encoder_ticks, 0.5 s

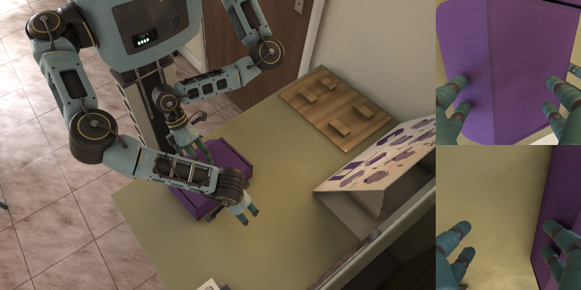R joints 78 15 -107 61 103 -62 -143, 521 -52 53, -10 20 -97, -99 -9 8, 85, tips 19 -52 131, 19 49 131, -19 50 132, -19 -52 131. L joints 53 4 -97 106 26 -99 -75, 340 -65 78, 45 3 -89, 89 6 45, 92, tips 19 52 131, 19 -56 130, -19 -56 130, -19 52 131. Torso joints 771. Base. Camera 819 -288 938, -47 30 -83, 59 80 -5
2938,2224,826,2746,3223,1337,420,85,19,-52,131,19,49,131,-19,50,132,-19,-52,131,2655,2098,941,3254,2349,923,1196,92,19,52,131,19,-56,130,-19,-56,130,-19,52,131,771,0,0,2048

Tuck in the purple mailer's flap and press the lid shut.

2938,2225,825,2751,3222,1338,424,91,19,-52,131,19,56,131,-19,54,131,-19,-52,131,2663,2101,933,3247,2329,930,1197,80,19,52,131,19,-49,131,-19,-48,132,-19,52,131,771,0,0,2048
